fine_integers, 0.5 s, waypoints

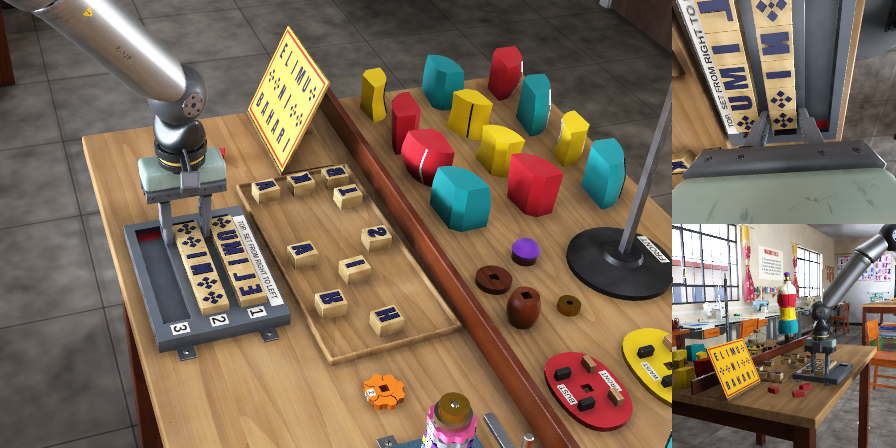R 466 230 814, 0 0 -100, -100 0 0, 41. Base. Camera 277 -789 1643, 30 73 -62, 94 -34 5
46639,23005,81400,22219,-22164,48,4142,0,0,0

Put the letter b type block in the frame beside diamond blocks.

46712,22980,83043,22293,-22147,48,4078,13,4,-1
